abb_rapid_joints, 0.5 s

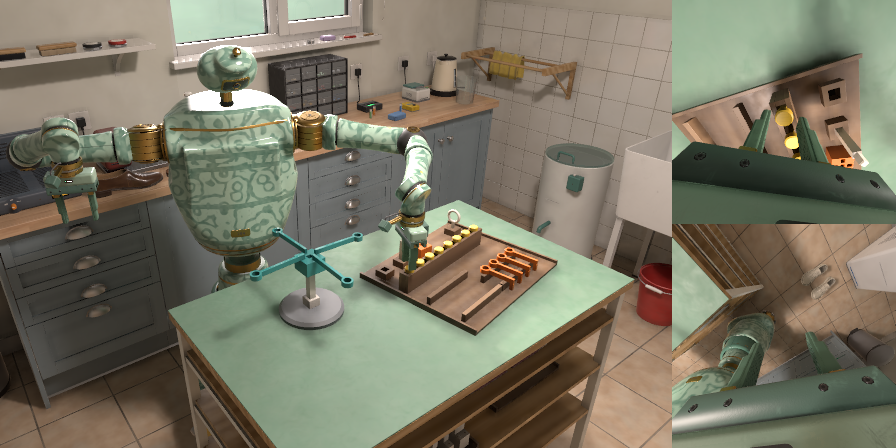R joints 107 84 -75 123 162 -144 98, 336 -394 274, -1 0 -100, 1 -100 0, 60. L joints 86 72 -86 96 117 -101 -32, 459 440 98, 0 0 -100, -100 -5 0, 37. Torso joints 339. Base. Camera 1694 -28 904, -87 19 -47, 21 98 -1
T_ROB_R: MoveAbsJ [106.5,84.3,-74.7,123.0,162.5,-144.0,97.9], vmax, fine, tool0;
T_ROB_R: g_MoveTo 59.9;
T_ROB_L: MoveAbsJ [86.4,72.0,-86.4,95.9,117.4,-101.2,-31.5], vmax, fine, tool0;
T_ROB_L: g_MoveTo 36.8;
Set_torso [339.4];
Set_base [0.0,0.0,0.0];

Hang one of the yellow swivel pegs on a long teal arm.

T_ROB_L: MoveAbsJ [83.6,72.3,-86.5,95.7,114.2,-97.1,-33.8], vmax, fine, tool0;
T_ROB_L: g_MoveTo 0.0;
Set_base [0.1,0.0,0.0];
